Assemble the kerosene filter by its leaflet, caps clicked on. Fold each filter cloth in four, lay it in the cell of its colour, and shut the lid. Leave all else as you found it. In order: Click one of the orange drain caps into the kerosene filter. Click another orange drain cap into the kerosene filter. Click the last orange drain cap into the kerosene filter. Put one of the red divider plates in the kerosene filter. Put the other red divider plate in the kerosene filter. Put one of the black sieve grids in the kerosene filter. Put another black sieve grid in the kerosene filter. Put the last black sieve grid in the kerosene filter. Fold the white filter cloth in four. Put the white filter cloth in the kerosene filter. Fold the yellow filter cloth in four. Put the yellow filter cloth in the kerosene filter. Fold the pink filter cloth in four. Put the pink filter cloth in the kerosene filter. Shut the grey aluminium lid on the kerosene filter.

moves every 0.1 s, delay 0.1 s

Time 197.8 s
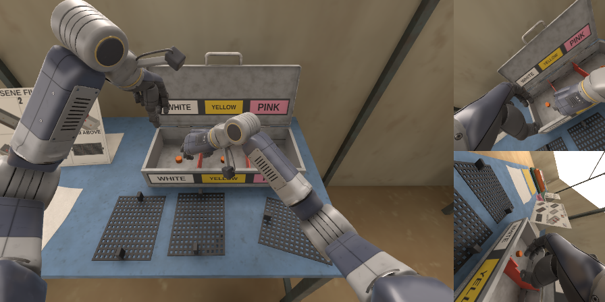C545 R477623361493587548400492500028t515525625i524569626m506569626r490541566l479539559e555614293 L458576352500600500498500400040t515481625i524426626m506426625r490460566l479461560e407578302 E500545

R503500459508499498500
R503506465506499498500
R502514473505499499500
R501524485
R500531495
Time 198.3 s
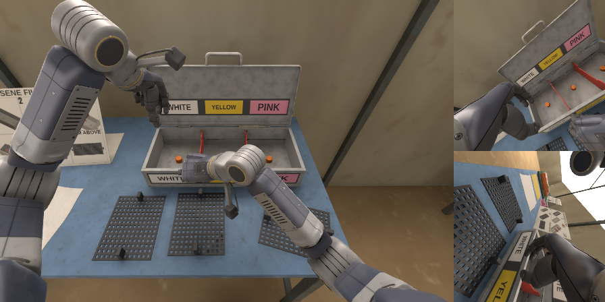C545 R478627343494581559400495498028t515525625i524569626m507569626r490540566l479540559e559626279 L458576353500600500498500400040t515481625i524426626m506426625r490460566l479461560e407579303 E500545

R499530500500500499500
R499525501
R500517501
R500510500
R501504499
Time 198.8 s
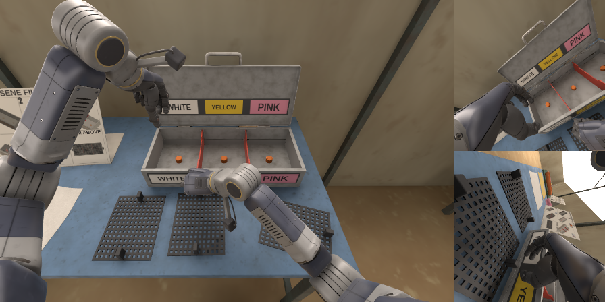C545 R478641344495581559400496498028t515525625i524569626m507569626r490540566l479540559e559631271 L458576353500600500498500400040t515481625i524426626m506426625r490460566l479461560e407579303 E500545

hold
hold
R500499499
hold
hold
R500500499
R500500500
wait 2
